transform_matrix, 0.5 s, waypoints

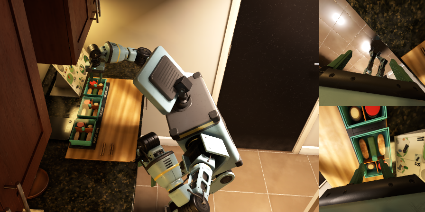R 534 -497 114, 0 0 -100, 98 -21 0, 43. L 343 318 208, 0 0 -100, 35 -94 0, 110. Base. Camera 518 1207 1446, -17 -72 -67, -98 18 6
right matrix: 0.213 0.977 0.000 0.534 0.977 -0.213 0.003 -0.497 0.003 -0.001 -1.000 0.114; gripper: 0.043
left matrix: 0.939 0.345 0.005 0.343 0.345 -0.939 -0.001 0.318 0.004 0.002 -1.000 0.208; gripper: 0.110
base: 0.000 0.000 0.000

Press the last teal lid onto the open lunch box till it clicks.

right matrix: 0.213 0.977 -0.002 0.430 0.977 -0.213 0.003 -0.476 0.002 -0.003 -1.000 0.176; gripper: 0.081
left matrix: 0.939 0.345 0.004 0.343 0.345 -0.939 0.000 0.318 0.004 0.002 -1.000 0.208
